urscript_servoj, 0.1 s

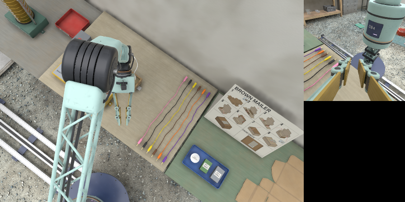R joints -23 56 98 -12 81 -4, 555 151 154, -65 -50 -57, -59 81 -4, 24. Torso joints 155. Camera 419 0 1282, 26 8 -96, 58 -81 9
servoj([-0.4070, 0.9776, 1.7075, -0.2090, 1.4110, -0.0666])
rq_move(220)
set_torso([0.155])

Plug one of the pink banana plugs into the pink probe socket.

servoj([-0.2741, 0.9878, 1.7070, -0.1145, 1.4084, -0.0336])
